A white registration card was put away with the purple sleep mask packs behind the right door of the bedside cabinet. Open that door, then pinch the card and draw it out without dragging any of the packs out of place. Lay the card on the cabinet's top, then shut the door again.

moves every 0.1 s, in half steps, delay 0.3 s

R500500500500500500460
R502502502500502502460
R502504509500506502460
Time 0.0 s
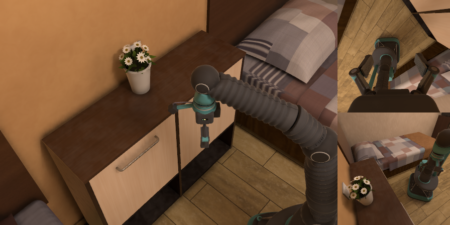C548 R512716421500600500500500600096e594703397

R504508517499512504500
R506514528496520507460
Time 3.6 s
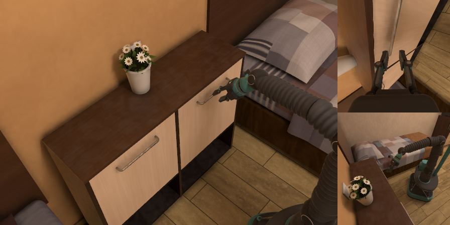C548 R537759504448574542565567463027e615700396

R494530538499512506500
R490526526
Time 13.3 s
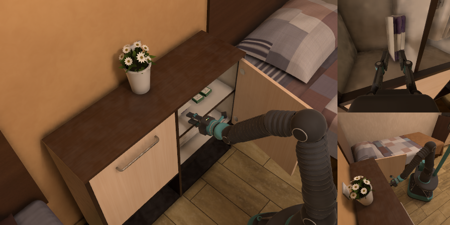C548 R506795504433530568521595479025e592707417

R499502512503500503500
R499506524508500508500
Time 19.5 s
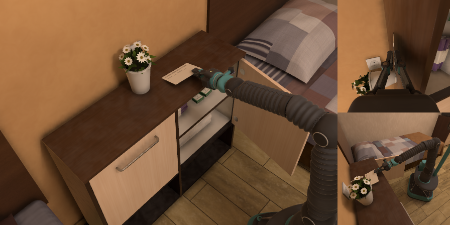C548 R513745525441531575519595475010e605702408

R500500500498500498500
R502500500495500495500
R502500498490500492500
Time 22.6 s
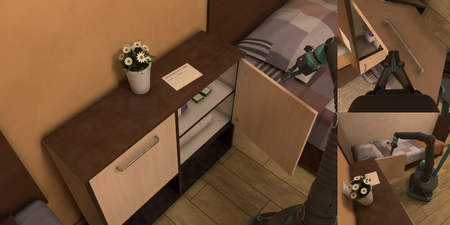C548 R608754519437576513575564487000e623703416

hold
hold
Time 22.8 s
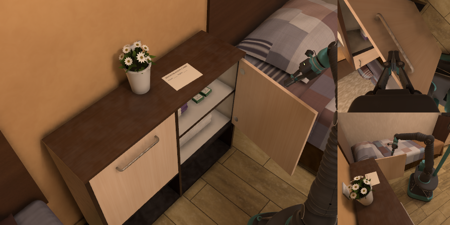C548 R611759517436576508576565492000e625704419

hold
hold
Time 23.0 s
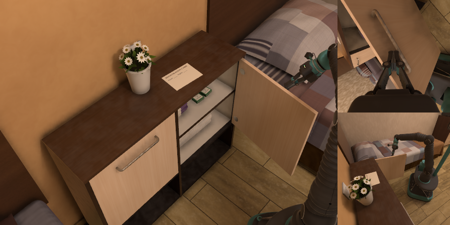C548 R611761516436576506576565494000e625704419

R496500499
R493500496
R486500491
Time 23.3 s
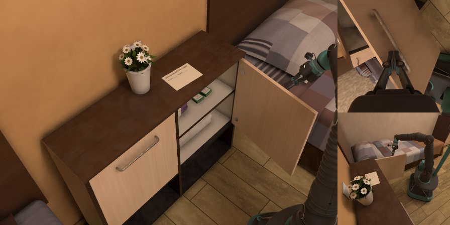C548 R611761516436576506576565493000e625704419

R477500483500504500500
R464498476500508500500
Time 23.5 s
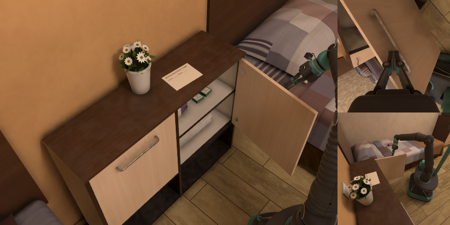C548 R610761516436576506576565493000e625704419

R452498469500512500500
R436500464500516500500
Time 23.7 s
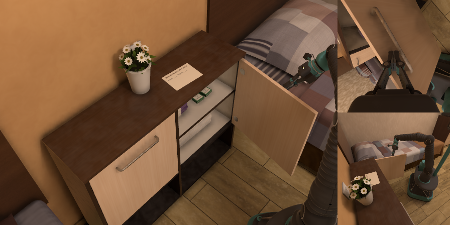C548 R609761514436576506576565493000e625704418

R426500463498518500500
R419500466498520500500
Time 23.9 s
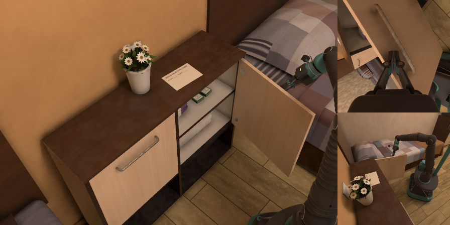C548 R605761512436576508576565490000e623703414

R417498469500520500500
R413498477500522500500
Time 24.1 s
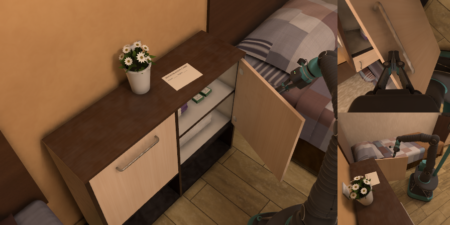C548 R597761508437577512575564485000e621702408

R412500483500522500500
R412500491500520500500
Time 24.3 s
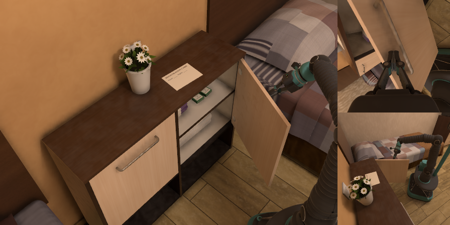C548 R589761504438577517574564479000e619701401

R413498497500520500500
R415500504500520502500
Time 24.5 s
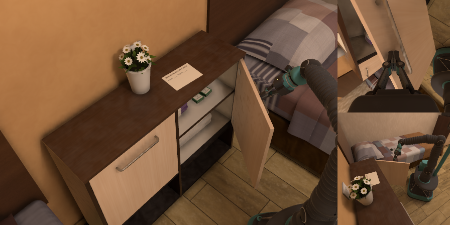C548 R579761502440577522572564473000e618700396

R420500509502520502500
R427500515502518502500
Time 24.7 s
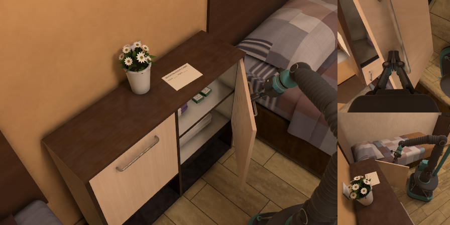C548 R570761501442577526570563468000e618700392

R432498520500516500500
R438498523500516500500
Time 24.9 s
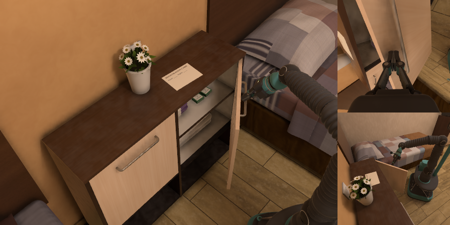C548 R561761502444577530568564463000e618700392

R442498522502514502500
R450500524502512502500
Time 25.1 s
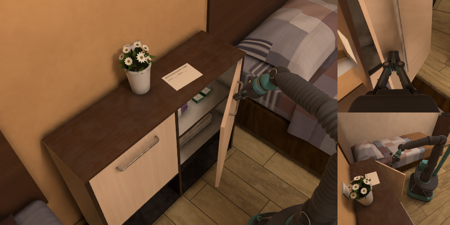C548 R553761503446577534565564459000e617700393

R456500523500512500500
R460500522500512500500
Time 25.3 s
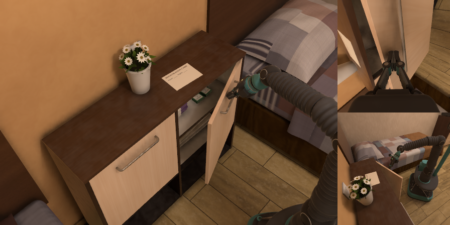C548 R547761506448577537563564455000e616700396

R465498521502510500500
R471498520502508502500
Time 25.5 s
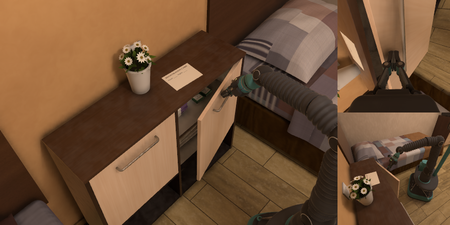C548 R542761508450577539560564452000e614701399

R476500517500506502500
R480500516500506500500
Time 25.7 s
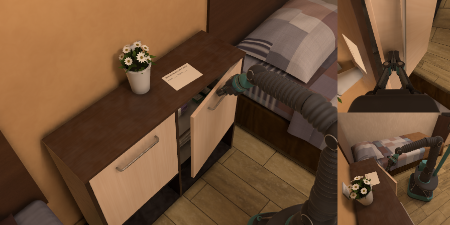C548 R538761511452577542558564450000e612701402

R483500513500506500500
R485500511
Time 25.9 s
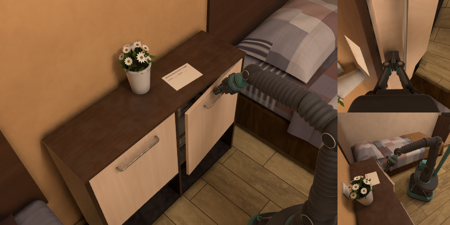C548 R535761513452577543557564448000e610701404

R490500508500502500500
R495500505
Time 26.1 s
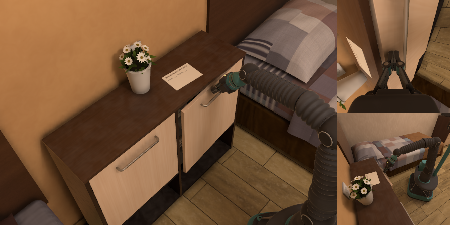C548 R533761514453577544556564447000e609702406

R498498502502502500500
R505496497
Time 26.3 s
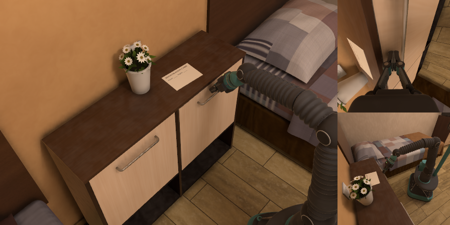C548 R531761515454577544555564446000e608702408

R513492487
R526482475
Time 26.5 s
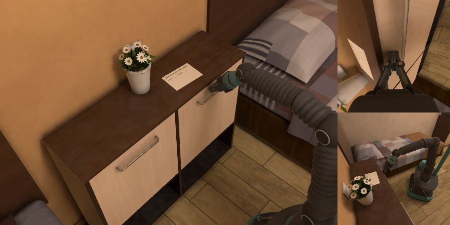C548 R531761516454577545555564446000e607702408

R536474465500500500540
R544466456500500500540
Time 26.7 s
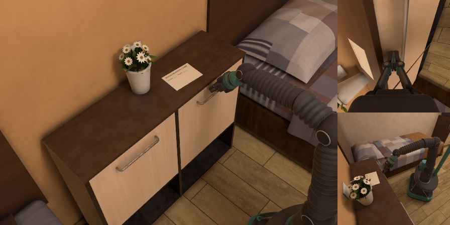C548 R531761515454576545554565446000e607702408

R548460451498500500540
R545458453498500500540
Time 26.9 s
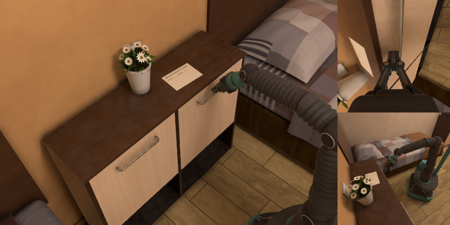C548 R534758512454576546554565446000e609701405

R539464461500500498540
R528474473500500498540
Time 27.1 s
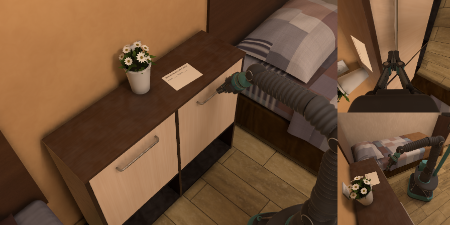C548 R539755507454576546554565446000e613701399

R516484483498500500540
R508494492498500500540
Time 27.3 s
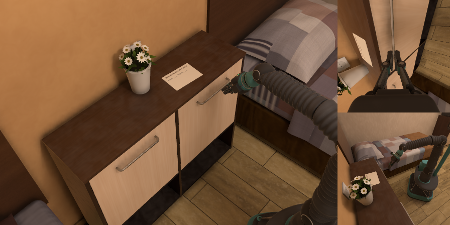C548 R544750502454576545554565446009e617700393

R503498497500500500539
hold
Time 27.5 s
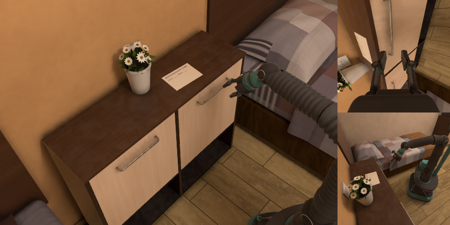C548 R547748500454576546554565446047e619700389

hold
hold
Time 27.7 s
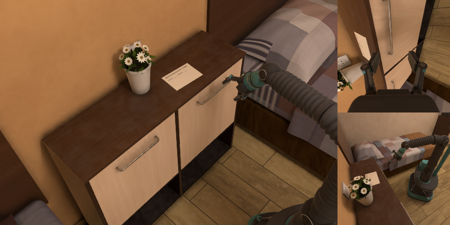C548 R547747499454577545554564446079e619700388

hold
hold
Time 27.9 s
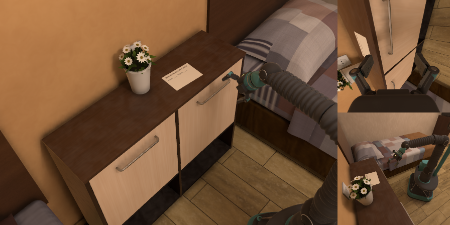C548 R547747499454576545554565446096e620700388

hold
hold
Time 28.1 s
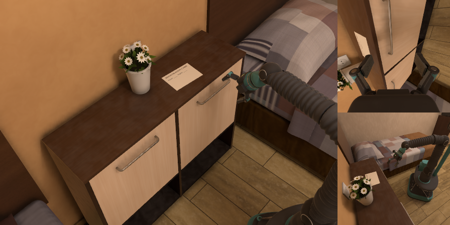C548 R547747499454576545554564446096e620700388

hold
hold
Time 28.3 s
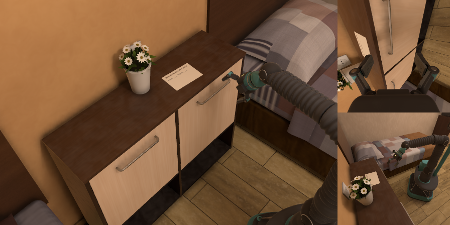C548 R547747499454576545554564446096e620700388

hold
hold
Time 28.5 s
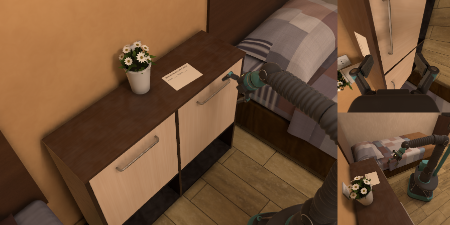C548 R547747499454576545554564446096e620700388

hold
hold
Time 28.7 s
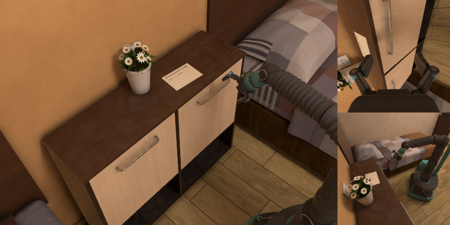C548 R547747499454576545554564446096e620700388

done
